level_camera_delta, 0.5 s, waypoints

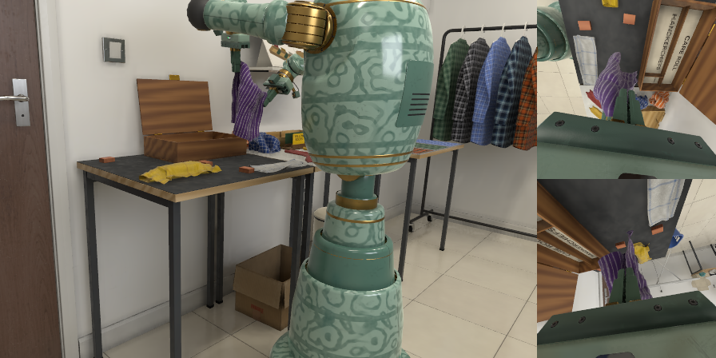R -14 69 1611, -55 70 -47, 67 3 -74, 2. L -119 -51 1551, 4 98 17, -65 -11 75, 2. Base. Camera 1094, 1 22 98, 100 -4 0

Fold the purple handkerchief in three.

R478524490474489523501 L522480498497487492501 B500499500
